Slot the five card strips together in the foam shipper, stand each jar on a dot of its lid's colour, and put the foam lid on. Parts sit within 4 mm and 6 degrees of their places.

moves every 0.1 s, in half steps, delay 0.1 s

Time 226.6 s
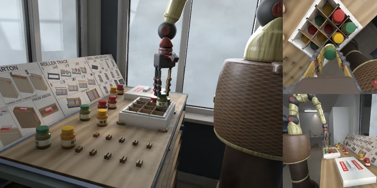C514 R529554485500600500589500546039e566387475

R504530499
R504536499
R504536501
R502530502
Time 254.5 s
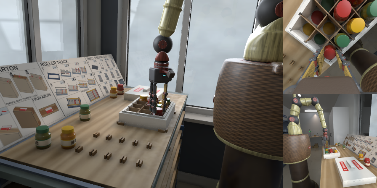C514 R524567470500600500589500546039e556398466

hold
hold
R504496499
R504484499
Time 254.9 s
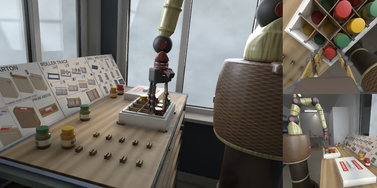C514 R524567470500600500589500546051e555399466

R504464501
R493452495
R478450485
R453460468500500500509
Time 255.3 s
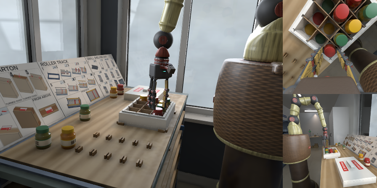C514 R524563470500600500589500546051e559394465

R423474450
R405488436
R396494431
R396496431
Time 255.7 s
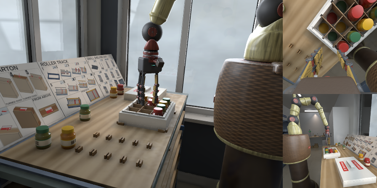C514 R508556459500600500589500546051e556394459

R396496433
R398496433
R396496431
R396496429
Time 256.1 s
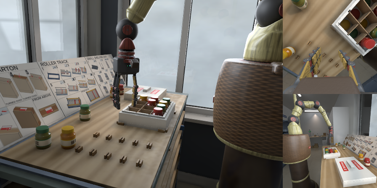C514 R485556445501600501589499546060e546401450

R396496429
R396496431
R396498431
R400502435
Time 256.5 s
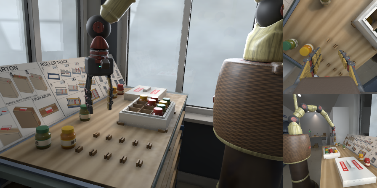C514 R462556430501600500589499546060e536413442

R411510439
R431518455
R460524473
R485520490
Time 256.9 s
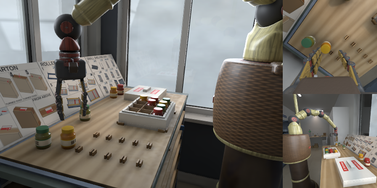C514 R443559417501600500589499546060e528429436

R498508498
hold
hold
hold
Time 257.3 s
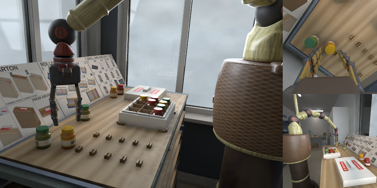C514 R440562415500600500589500546060e526433435

R503516504
R501536506500500500492
R503542506
R502530502500500502471
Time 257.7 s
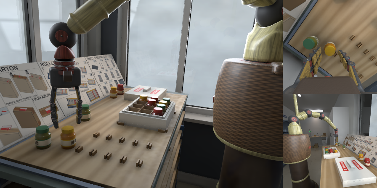C514 R440566416500600500589500546060e525437435

R504514499
hold
R504494501
hold
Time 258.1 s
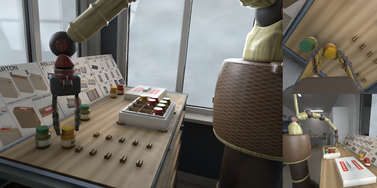C514 R440571416500600500589500546045e525440435

hold
R502472502
R502442502
R502408500
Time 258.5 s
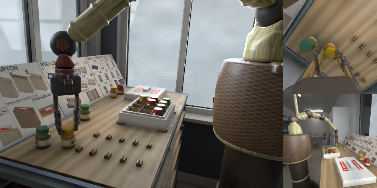C514 R440569416500600500589500546039e525439435

R508394501
R516400512
R528418526
R549448548
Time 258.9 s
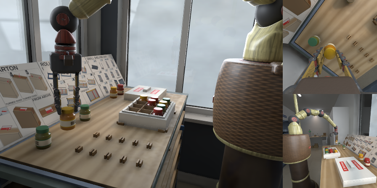C514 R441550416499600500589501546039e529424436

R565468564
R577486574
R579490578
R581494578
